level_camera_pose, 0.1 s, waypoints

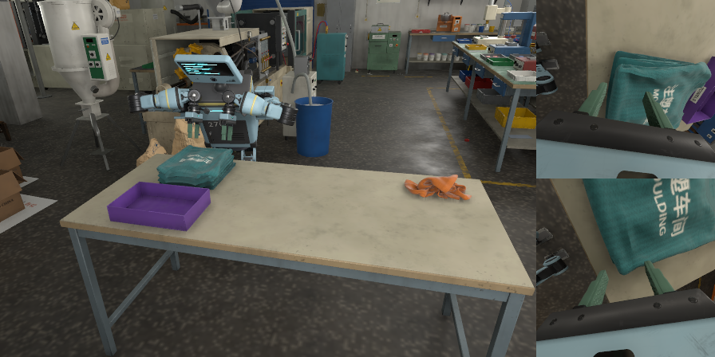R -418 645 1927, -9 93 -34, -28 -35 -89, 63. L -235 646 1879, -11 94 -34, -30 -35 -89, 63. Base. Camera 788, -1 43 90, 100 3 0
R395661732491593466472465411063 L441662720489594466470465411063 B500500500

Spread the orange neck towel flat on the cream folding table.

R392657731492595469465468412066 L440657718489595470459468415066
